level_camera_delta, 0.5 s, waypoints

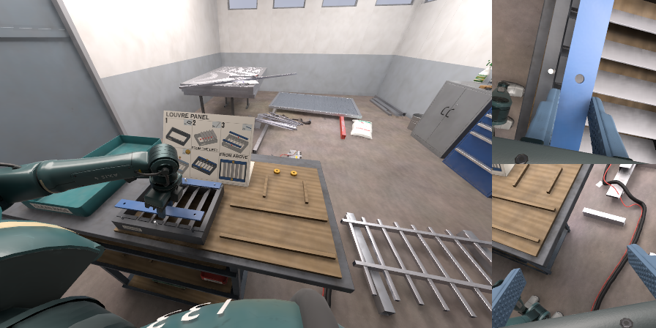R 473 250 89, -28 70 65, 93 4 36, 110. L -255 430 326, -29 96 5, 18 0 98, 31. Base. Camera 538, 0 61 79, 100 0 0

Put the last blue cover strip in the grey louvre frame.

R500500500 L496510477501500500469 B500500500
